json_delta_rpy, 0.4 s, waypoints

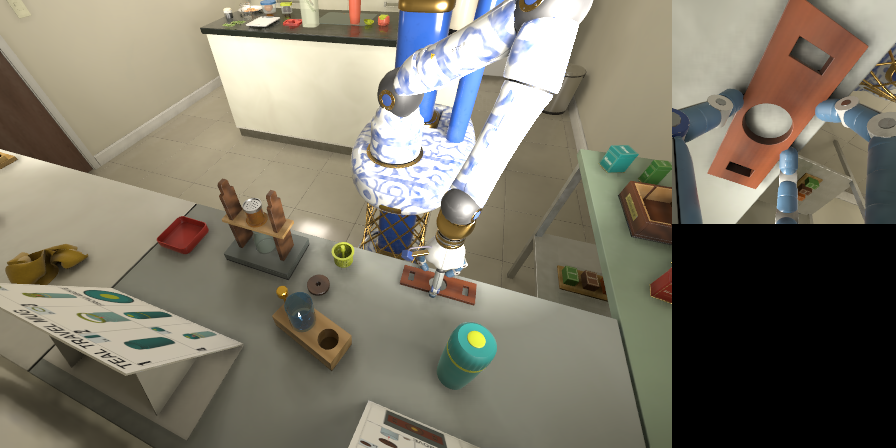R 327 191 13, 1 0 -100, -100 -1 -1, 63, tips 0 -46 146, 29 22 145, -29 22 145. Base. Camera 799 148 679, -62 -29 -73, -37 93 -5

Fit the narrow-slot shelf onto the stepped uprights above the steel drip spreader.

{"arm": {"position": {"x": 2.1, "y": -6.1, "z": 30.9}, "rotation": {"roll": 0.0, "pitch": 0.2, "yaw": 0.0}, "grip": 0.34, "thumb": {"thumb_x": 0.0, "thumb_y": 18.1, "thumb_z": -4.0}, "index": {"index_x": 0.8, "index_y": -14.9, "index_z": -1.9}, "middle": {"middle_x": -2.9, "middle_y": -15.6, "middle_z": -1.5}}, "base": {"forward": 0.5, "left": 0.2, "turn_left": 0.0}}
